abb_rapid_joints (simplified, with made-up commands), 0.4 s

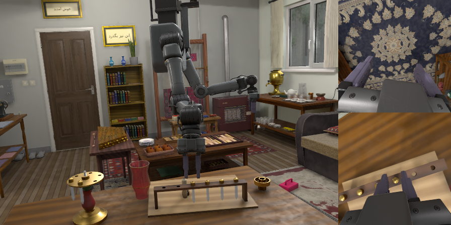R joints 6 18 73 77 21 -66 -7, 155 -831 968, 1 -49 -87, -100 -2 1, 30. L joints 18 -4 6 87 -22 -106 17, 525 228 995, 0 0 -100, 0 -100 0, 94. Torso joints 613. Base. Camera 216 -1709 1340, -14 98 -17, 99 13 -6
T_ROB_R: MoveAbsJ [6.2,17.8,73.3,77.1,20.8,-66.2,-7.0], v10, fine, tool0;
T_ROB_R: g_MoveTo 29.8;
T_ROB_L: MoveAbsJ [17.6,-4.2,5.8,87.3,-21.9,-105.5,16.8], v10, fine, tool0;
T_ROB_L: g_MoveTo 94.0;
Set_torso [612.8];
Set_base [0.0,0.0,0.0];

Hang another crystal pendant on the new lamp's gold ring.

T_ROB_R: MoveAbsJ [6.4,17.6,73.6,76.5,20.4,-65.4,-6.9], v20, fine, tool0;
